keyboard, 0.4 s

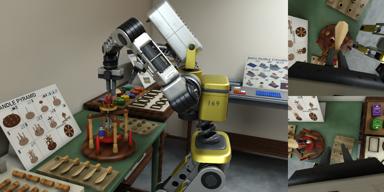R -65 358 1464, -48 88 3, 6 0 100, 33. L -147 368 1251, 1 100 4, 95 0 -32, 13. Base. Camera 642, 1 29 96, 100 -2 0

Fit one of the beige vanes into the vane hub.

L> d1 f15 x13
